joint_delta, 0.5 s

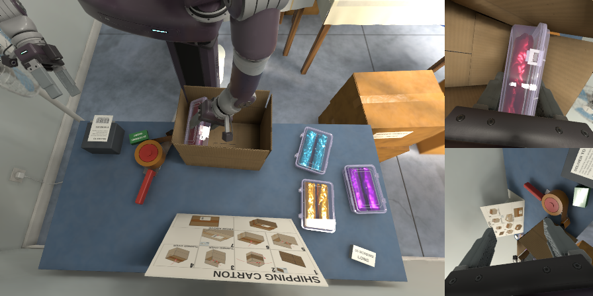R joints 24 5 59 113 -75 -53 -75, 379 -144 324, 53 60 -59, -54 -30 -79, 81. L joints 36 38 47 103 84 33 77, 307 220 177, 18 -54 -82, 27 -77 57, 50. Torso joints 906. Base. Camera 585 396 825, -32 -12 -94, -29 96 -2

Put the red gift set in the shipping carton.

R500500500500500500500500 L490677550310574497426494 B500500500
